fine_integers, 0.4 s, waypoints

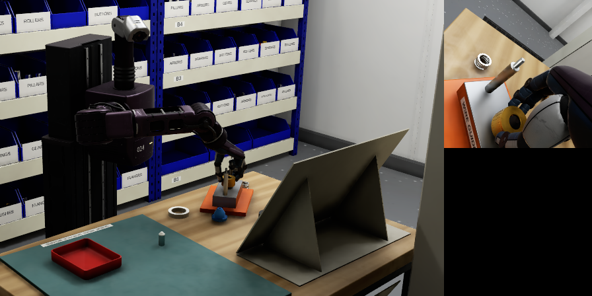R 474 -177 74, 0 -1 -100, 59 81 0, 28, tips 15 18 104, 20 58 105, 5 59 105, -8 34 50, -18 33 45. Base. Camera 1176 -1876 759, -37 87 -31, 91 40 4
47356,-17748,7375,9789,29812,-91,2820,1471,1804,10439,1966,5834,10500,462,5934,10543,-825,3393,5018,-1772,3299,4512,0,0,0

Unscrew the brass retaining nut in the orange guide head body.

47506,-17596,7464,2547,31307,10,1328,1171,3509,10044,1880,5169,10332,465,5267,10362,-828,3447,4867,-1773,3400,4383,2,-6,0
